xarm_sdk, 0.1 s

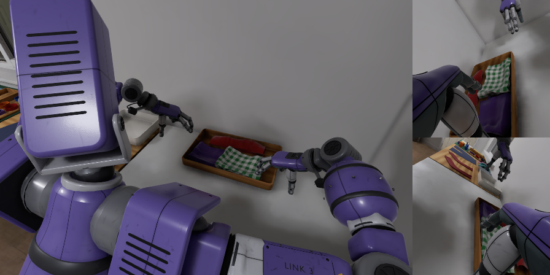R 448 -315 928, 5 16 -99, 26 95 17, 96, tips 15 -11 123, 23 103 125, 7 106 126, -10 40 66. L 512 83 971, 7 -12 -99, -47 87 -14, 96, tips 16 12 123, 23 -105 125, 6 -106 125, -10 -40 66. Base. Camera -58 -320 1468, 71 34 -61, 41 -91 -3
right.set_servo_cartesian([448.3, -315.0, 927.5, 170.3, 0.1, 164.5])
right.set_gripper_position(850)
right.move_thumb(14.9, -11.5, 123.0)
right.move_index(23.4, 103.0, 125.2)
right.move_middle(6.6, 106.0, 125.5)
right.move_ring(-10.0, 40.2, 65.7)
left.set_servo_cartesian([511.8, 83.3, 970.5, -172.0, 0.3, -151.9])
left.set_gripper_position(850)
left.move_thumb(15.6, 12.1, 123.1)
left.move_index(23.3, -104.5, 124.7)
left.move_middle(6.3, -106.2, 125.4)
left.move_ring(-10.0, -40.2, 65.8)
base.move(0.0, 0.0, 0.0)

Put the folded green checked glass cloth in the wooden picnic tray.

right.set_servo_cartesian([449.3, -315.0, 932.5, 170.3, 0.1, 164.5])
right.move_thumb(14.8, -12.7, 123.5)
right.move_index(23.9, 105.8, 124.9)
right.move_middle(6.6, 106.7, 125.5)
right.move_ring(-10.0, 40.3, 65.5)
left.set_servo_cartesian([502.6, 91.0, 973.5, -172.0, 0.2, -151.9])
left.move_thumb(15.6, 12.2, 123.4)
left.move_index(23.3, -106.2, 124.8)
left.move_middle(6.3, -106.0, 125.2)
left.move_ring(-10.1, -40.2, 65.9)
base.move(-0.1, 0.0, 0.0)
